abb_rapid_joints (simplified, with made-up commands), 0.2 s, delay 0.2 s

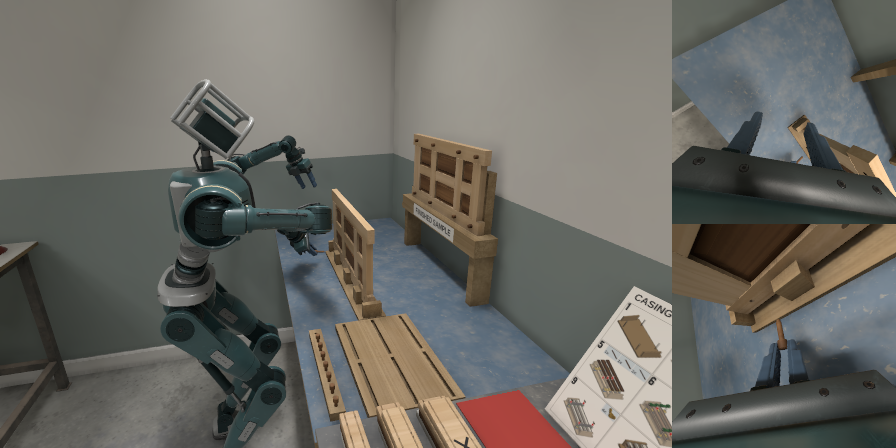R joints 82 -7 -112 100 33 -68 141, 382 177 64, 55 37 -75, -8 -86 -50, 11. L joints 87 86 -64 122 84 -94 79, 407 402 294, 40 10 -91, 66 -72 21, 59. Torso joints 334. Base. Camera 175 -1278 692, 19 92 -33, 98 -22 -3
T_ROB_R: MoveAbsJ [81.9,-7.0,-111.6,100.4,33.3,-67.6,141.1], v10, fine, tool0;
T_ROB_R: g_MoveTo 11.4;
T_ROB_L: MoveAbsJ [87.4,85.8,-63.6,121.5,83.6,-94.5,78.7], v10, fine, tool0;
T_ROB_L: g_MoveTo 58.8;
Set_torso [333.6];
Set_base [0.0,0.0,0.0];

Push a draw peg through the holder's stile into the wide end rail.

T_ROB_R: MoveAbsJ [77.5,-16.8,-111.8,84.4,29.9,-69.8,133.1], v400, fine, tool0;
T_ROB_R: g_MoveTo 0.0;
T_ROB_L: MoveAbsJ [87.3,85.9,-63.7,121.6,83.6,-94.3,78.6], v10, fine, tool0;
